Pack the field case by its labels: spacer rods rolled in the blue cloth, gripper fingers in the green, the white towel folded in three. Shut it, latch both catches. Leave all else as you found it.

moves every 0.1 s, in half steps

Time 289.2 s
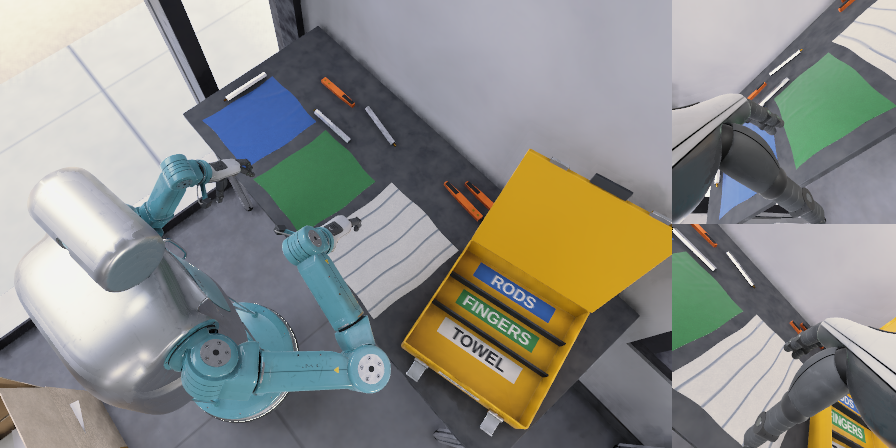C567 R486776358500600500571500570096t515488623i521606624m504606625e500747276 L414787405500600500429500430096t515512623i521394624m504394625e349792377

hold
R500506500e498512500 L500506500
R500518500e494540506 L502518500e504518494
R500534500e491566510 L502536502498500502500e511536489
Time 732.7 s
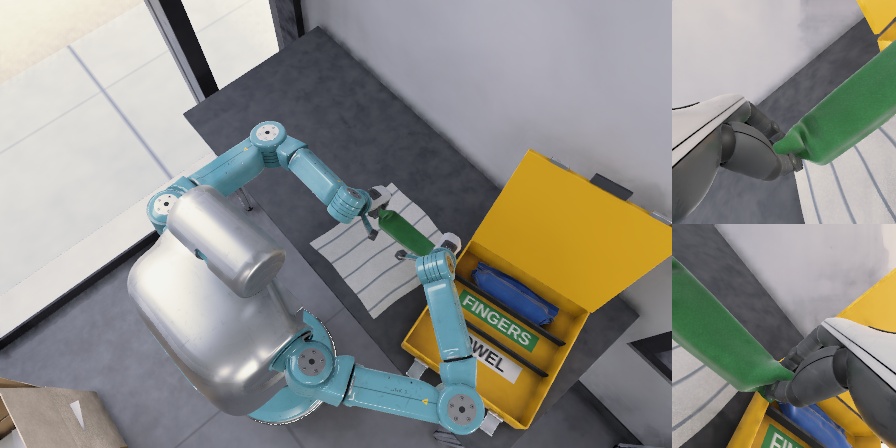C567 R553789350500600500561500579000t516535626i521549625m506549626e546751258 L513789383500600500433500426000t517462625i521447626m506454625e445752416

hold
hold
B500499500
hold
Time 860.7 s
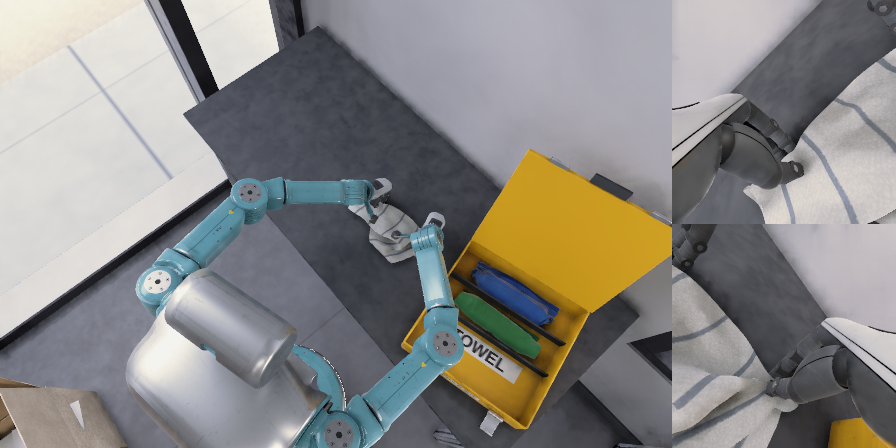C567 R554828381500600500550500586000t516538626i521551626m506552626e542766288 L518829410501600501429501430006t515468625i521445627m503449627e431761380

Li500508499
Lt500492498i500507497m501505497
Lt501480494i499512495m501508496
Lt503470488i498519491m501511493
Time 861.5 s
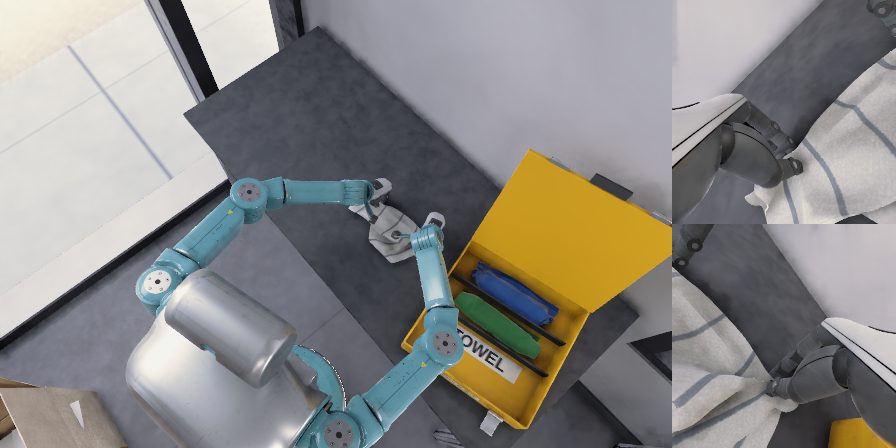C567 R554828381500600500550500586000t516538626i521551626m506552626e542766288 L518829410501600501429501430000t516465624i521450625m507452626e431761380

L496506498
hold
hold
L496506498
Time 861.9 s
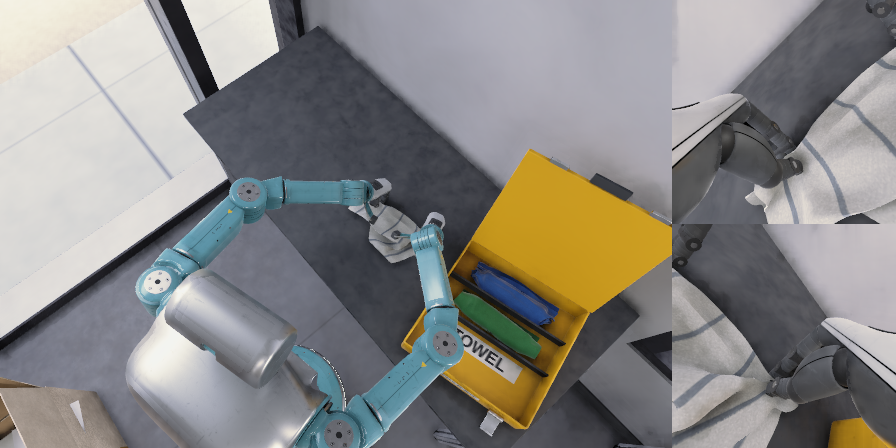C567 R554828381500600500550500586000t516538626i521551626m506552626e542766288 L518829410501600501429501430000t516465624i521450625m507452626e430761380

hold
L496506498
hold
L496506498
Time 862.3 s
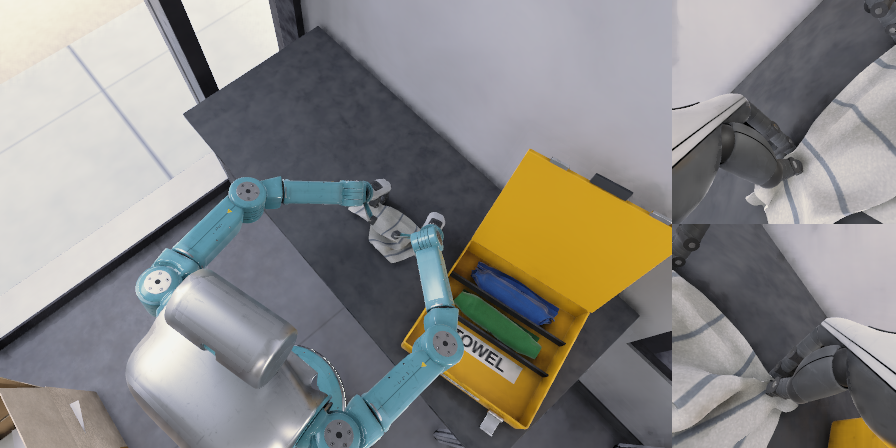C567 R554828381500600500550500586000t516538626i521551626m506552626e542766288 L517829409501600501429501430000t516465624i521450625m507452626e430761380

hold
hold
L496508498
hold
L498506500
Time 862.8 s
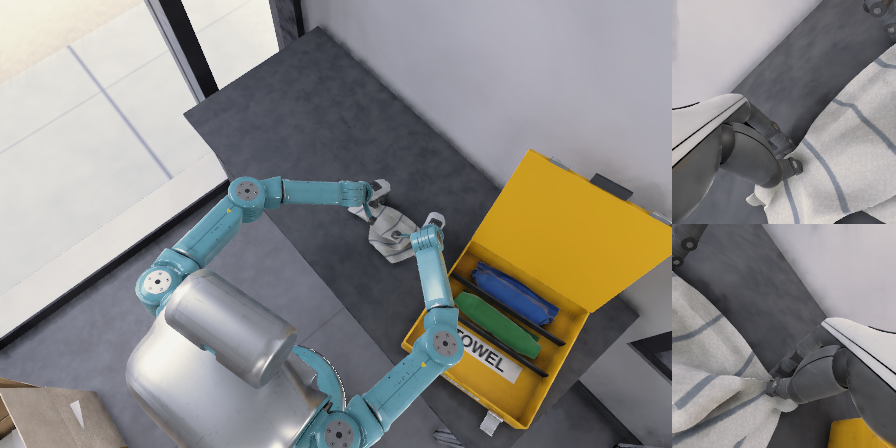C567 R554828381500600500550500586000t516538626i521551626m506552626e542766288 L517829409501600501429501430000t516465624i521450625m507452626e429761381

hold
hold
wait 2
R498488498500498500500 L496492496
R496470496 L492474492
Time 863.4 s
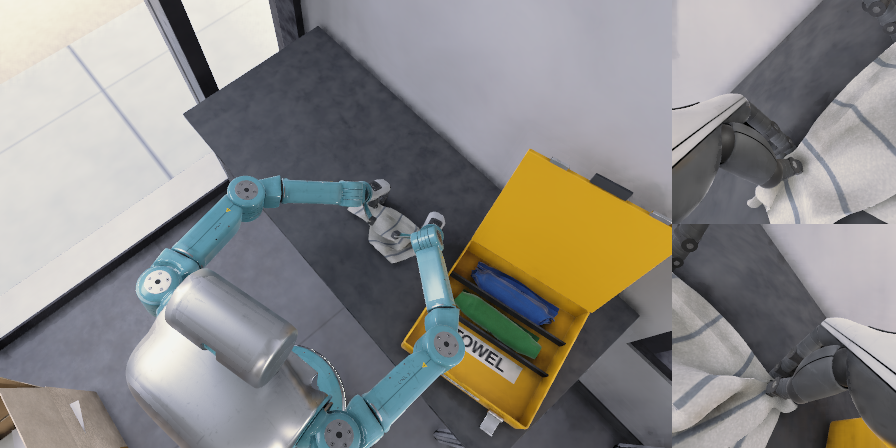C567 R553827381500600500550500587000t516538626i521551626m506552626e543766287 L517828409500600500429500430000t516465624i521450625m507452626e429760381

R493452490502498500500 L491450487
R489442483502496500500 L487434483500498500500
R483436477502498498500 L481430475
R480436471502500498500 L480432471500500498500e469458520
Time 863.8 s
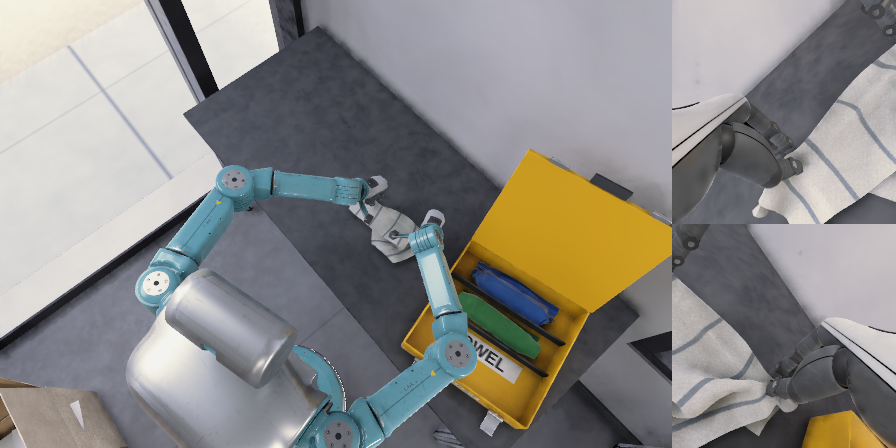C567 R550813377501600502548498588000t516538626i521551626m506552626e548762282 L513814404501600501429501429000t516465624i521450625m507453625e424754385

R476436469502500498500 L476434469502500498500e469458518
R476436467502500500500 L474436466502500498500e471462514
R476436467504500500500 L476436467502500498500
R476436467504500498500 L476436467502500498500
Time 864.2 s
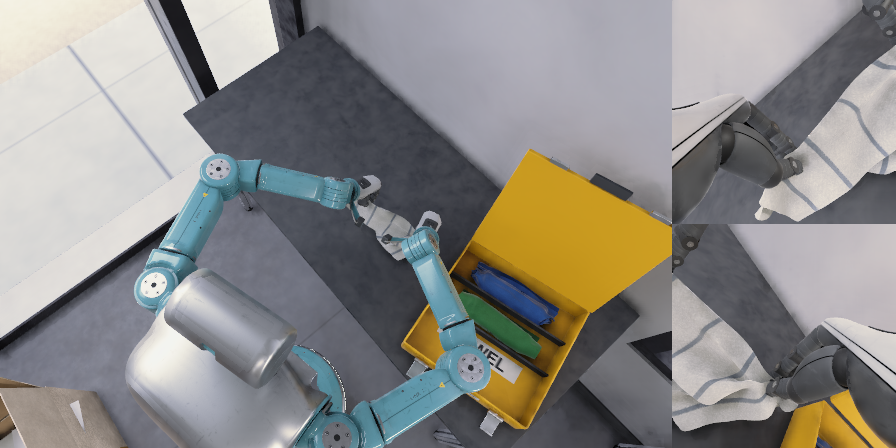C567 R545799369502600505548495587000t516538626i521551626m506552626e553756276 L508800397503600503429505429000t516465624i521450625m507453625e417746389

R474436466e517468477 L476436467502500498500
R474436466502500498500e515466479 L476434467502500498500
R476436467502500498500e511470481 L476434469502500498500
R478434467504500498500e509470482 L476434469502500498500
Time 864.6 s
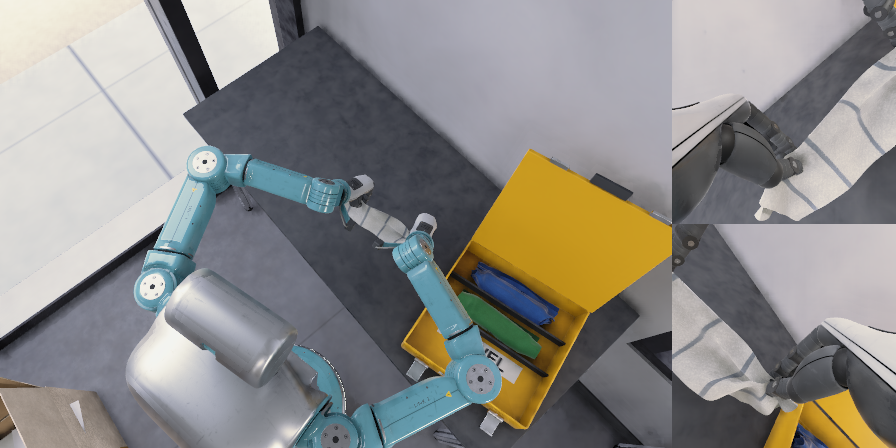C567 R540785362504600508548491587000t516538626i521551626m506552626e556750271 L503785390506600505430508429000t516465624i521450625m507453625e412739390

R478434469504500498500 L478434471504500496500
R480432473504500498500 L480432473504500496500
R480432473504500498500 L482432473504500496500
R482430473506500496500 L482432473504500496500i498521490e490460495
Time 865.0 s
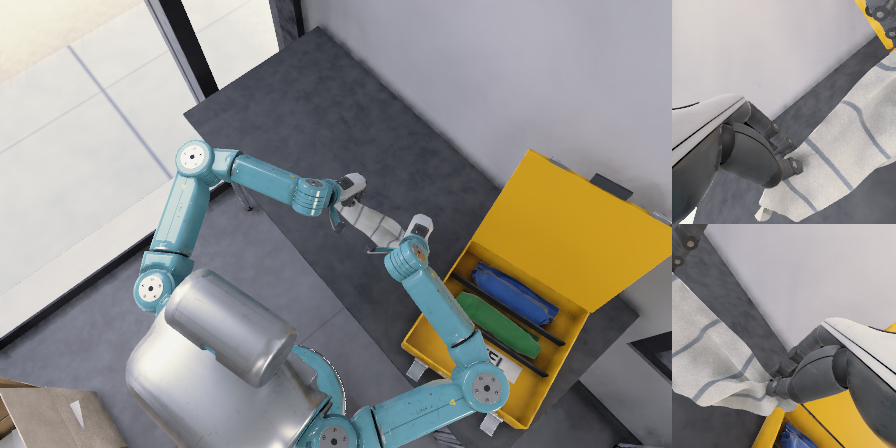C567 R535770356506599512548487587000t516538626i521551626m506552626e557744268 L498771384509599509430513430000t516465624i521450625m507453625e408732390

R482430473506500496500 L482430473504500496500e486458495
R481432475504500496500 L482432473504500496500e486462495
R481438477504500496500 L481438477504500496500t503469487e488468495
R485448479504500498500 L485448481504500496500e492474496
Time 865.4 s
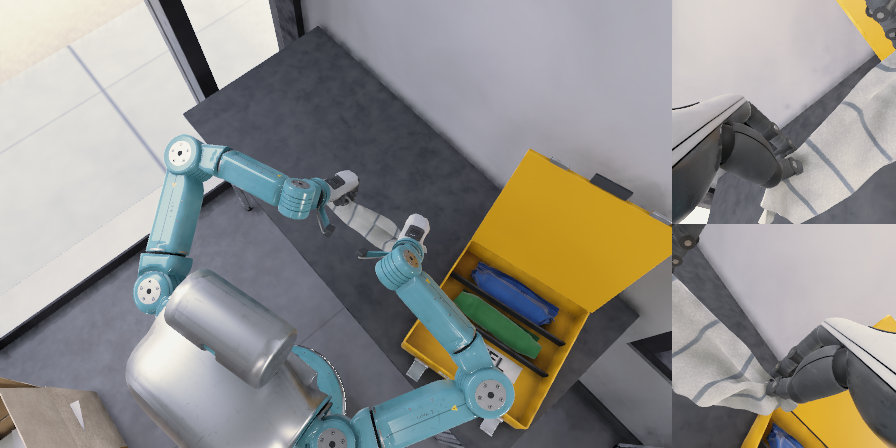C567 R531756351509598516547481586000t516538626i521551626m506552626e557737266 L494756379513598512430518430000t516465624i521450626m507453625e406724389

R489460485504500498500 L489460485e494478494
R493472488 L493472488502500498500
R496488494 L496486494
hold
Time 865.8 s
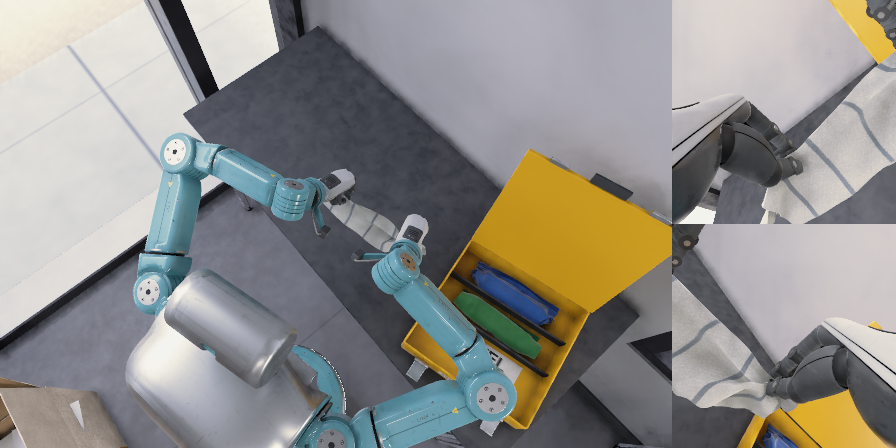C567 R530751349510598518547480586000t516538626i521551626m506552626e557733265 L493751377514598514431519431000t516465624i521450626m507453625e405720388

R500500500 L500500500
hold
hold
hold
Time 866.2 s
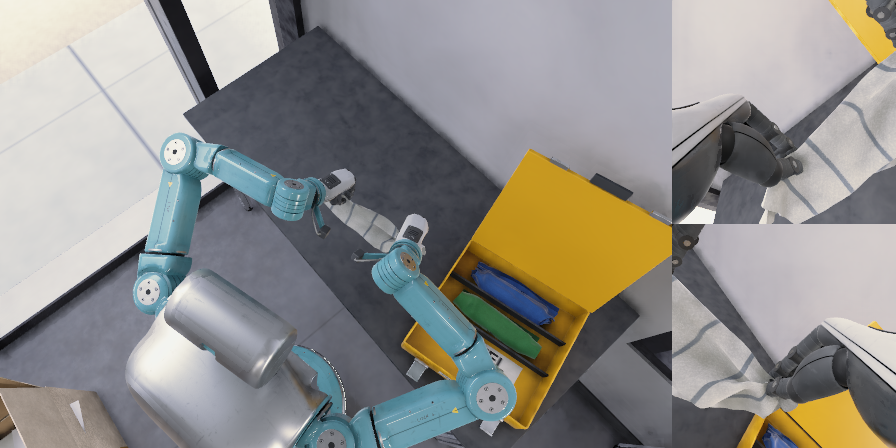C567 R530751349510598517547480586000t516538626i521551626m506552626e557733265 L493751377514598514431519431000t516465624i521450626m507453625e405720388

hold
hold
hold
hold
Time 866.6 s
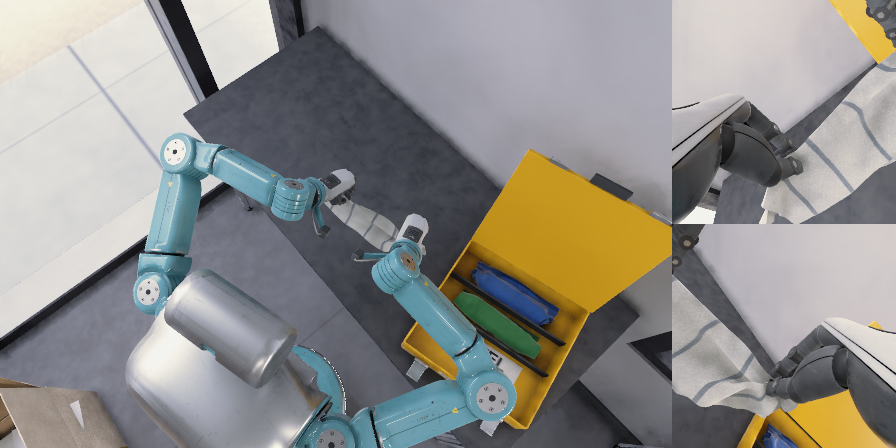C567 R530751349510598517547480586000t516538626i521551626m506552626e557733265 L493751377514598514431519431000t516465624i521450626m507453625e405720388

hold
hold
hold
hold
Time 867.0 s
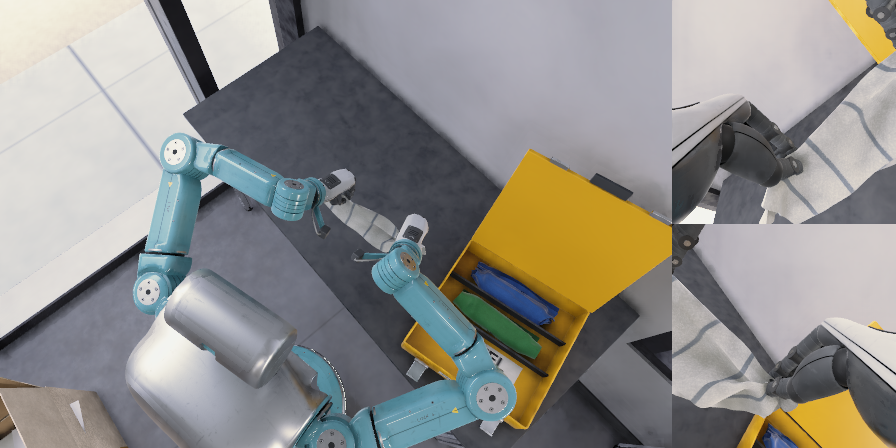C567 R530751349510598517547480586000t516538626i521551626m506552626e557733265 L493751377514598514431519431000t516465624i521450626m507453625e405720388

hold
hold
hold
hold
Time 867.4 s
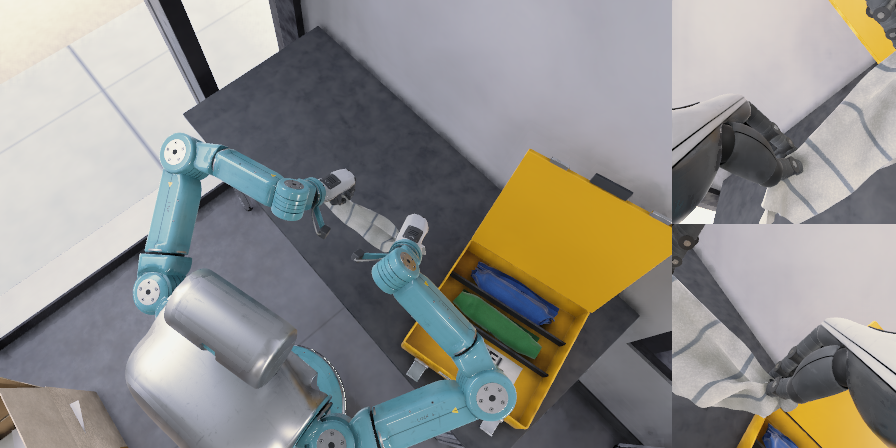C567 R530751349510598517547480586000t516538626i521551626m506552626e557733265 L493751377514598514431519431000t516465624i521450626m507453625e405720388

hold
hold
hold
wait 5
R504498504506500498500 L504498504504500496500
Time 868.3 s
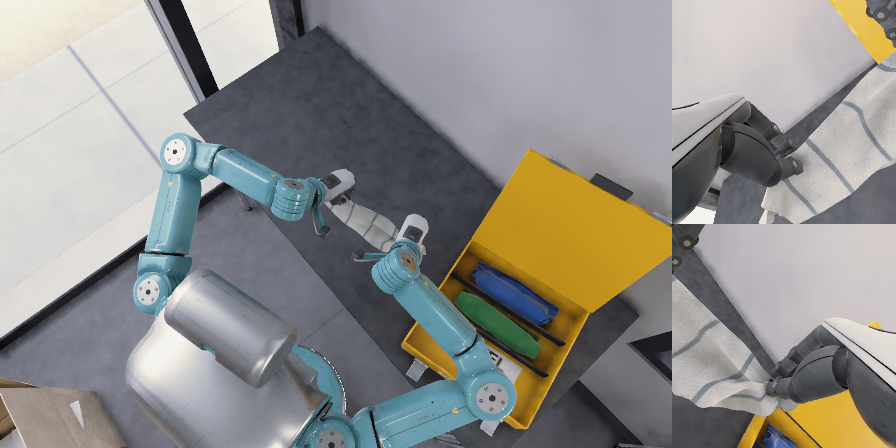C567 R530751349510598517547480586000t516538626i521551626m506552626e557733265 L493751377514598514431519431000t516465624i521450626m507453625e405720388

R505498510510500495500 L508498508508500492500
R509498515515500491500 L511498515513498489500
R513498519519500489500 L513496519517498485500
R515498521523502489500 L513496521517498483500
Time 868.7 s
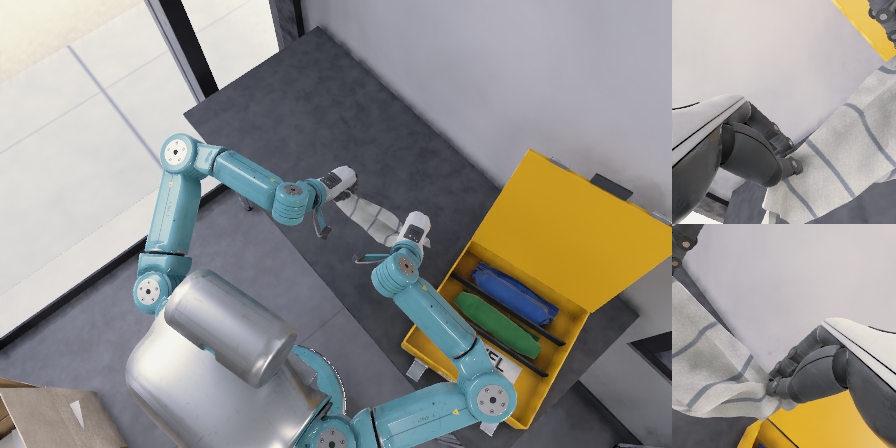C567 R533750353516594529546466582000t516538626i521551626m506552626e558735264 L496750381523594524434533433000t516465624i521450626m507453625e405721389

R515498521523502487500 L515496519517498483500
R515496521523502487500 L515498521519498483500
R515498521521502489500 L515498521519500481500
R515498521521500489500e505512490 L515496521519500481500
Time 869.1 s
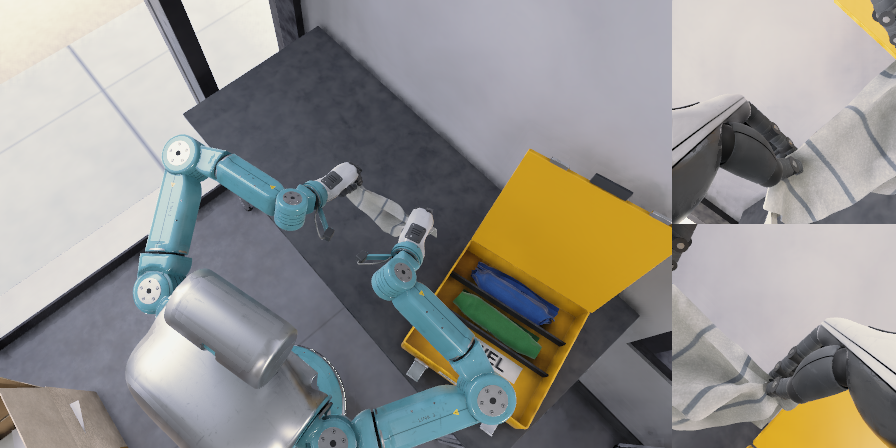C567 R536749357524587542544452576000t516538626i521551626m506552626e558739263 L499749385534587535439549437000t516465624i521450626m507453625e404724390

R515498519523500487500 L515498521517498483500
R515498517521502489500 L513498517517498485500e502510502
R511500517517502491500 L511498515515498487500e504506500
R507500514512502493500 L509498513511500491500
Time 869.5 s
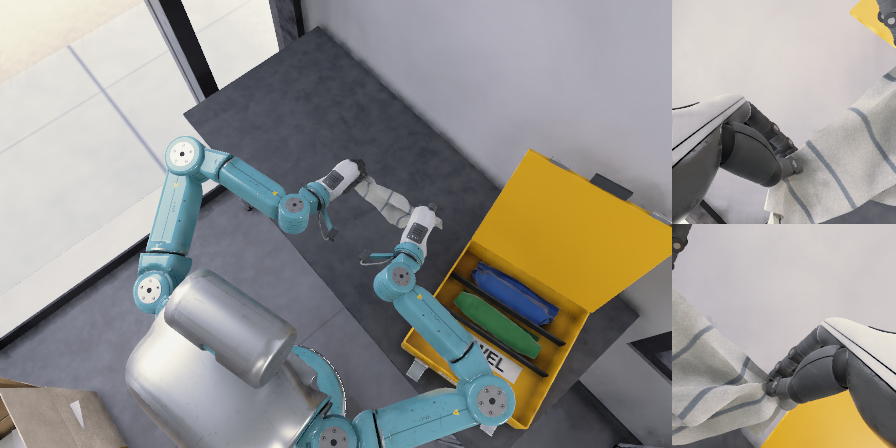C567 R539748362531578554540438567000t516538626i521551626m506552626e559742262 L502748389543578546447563443000t516465624i521450626m507453625e404727390

R506500508508500494500 L506500508506500492500
R504498504 L502498504
R502500500502500500500
L500500500
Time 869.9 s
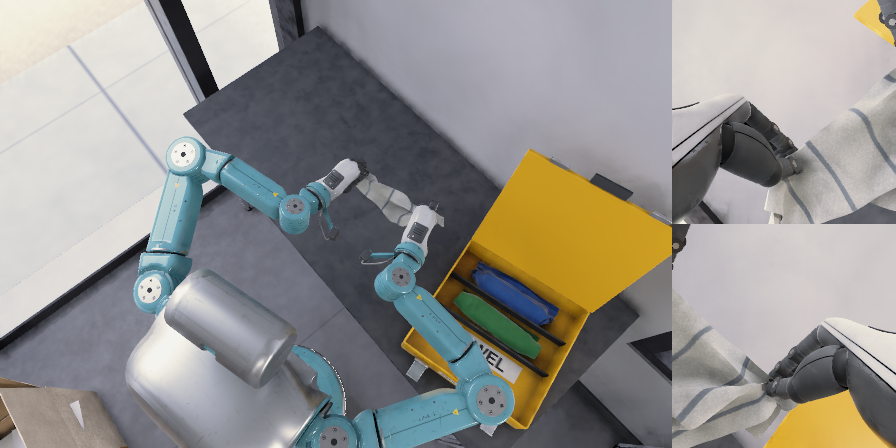C567 R540748363533575557538434565000t516538626i521551626m506552626e559744262 L503748391545575548449566445000t516465624i521450626m507453625e404728390

hold
hold
hold
hold
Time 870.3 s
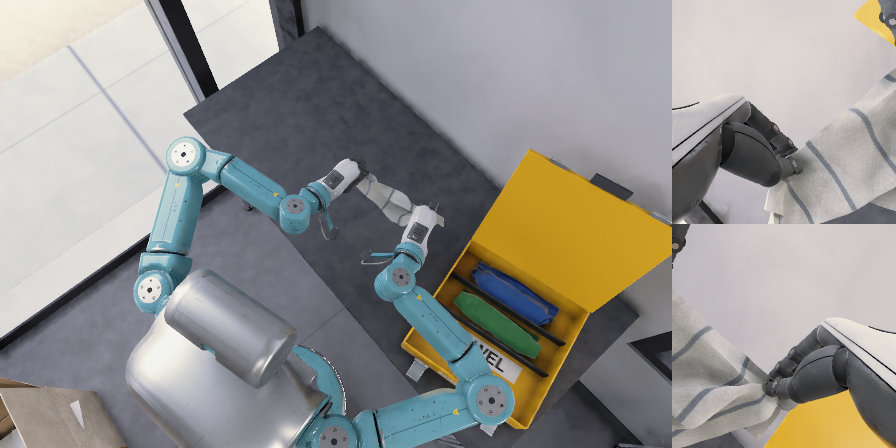C567 R540748363533575557538434565000t516538626i521551626m506552626e559744262 L503748391545575548449566445000t516465624i521450626m507453625e405728390

hold
R502500498
hold
R500500500
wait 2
